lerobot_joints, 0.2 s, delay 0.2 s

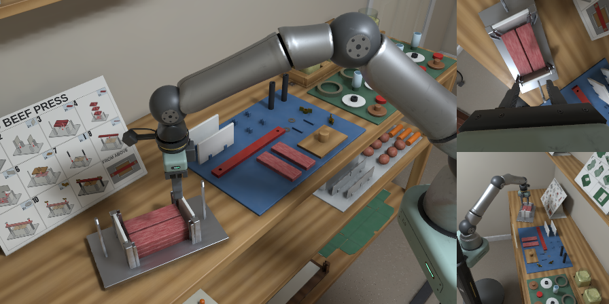R joints 18 45 18 72 -19 64 -1, 670 -101 174, 2 -7 -100, 7 -99 8, 55. Torso joints 582. Base. Camera 624 676 892, -7 -77 -63, -99 10 -1
{"j1.pos": 17.9, "j2.pos": 45.1, "j3.pos": 17.7, "j4.pos": 71.7, "j5.pos": -18.5, "j6.pos": 64.4, "j7.pos": -1.4, "grip.pos": 50, "t1.pos": 582.2, "forward.pos": 0.0, "left.pos": 0.0, "turn_left.pos": 0.0}

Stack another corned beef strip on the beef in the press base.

{"j1.pos": 25.7, "j2.pos": 35.3, "j3.pos": 15.0, "j4.pos": 87.7, "j5.pos": -13.6, "j6.pos": 58.5, "j7.pos": 3.8, "grip.pos": 50, "t1.pos": 582.1, "forward.pos": 0.0, "left.pos": 0.0, "turn_left.pos": 0.0}
